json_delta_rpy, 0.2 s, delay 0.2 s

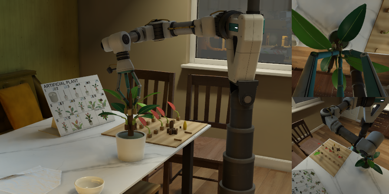R 482 -113 248, -16 23 -96, -88 -48 3, 12, tips 0 -12 199, 9 6 199, -12 7 199. Base. Camera 656 1736 698, -13 -97 -22, -99 13 1

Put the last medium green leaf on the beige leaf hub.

{"arm": {"position": {"x": 0.1, "y": 0.3, "z": 0.6}, "rotation": {"roll": -0.9, "pitch": 0.1, "yaw": 3.5}, "grip": 0.08, "index": {"index_x": 1.6, "index_y": -0.6, "index_z": 0.0}, "middle": {"middle_x": -0.3, "middle_y": 1.4, "middle_z": 0.0}}}
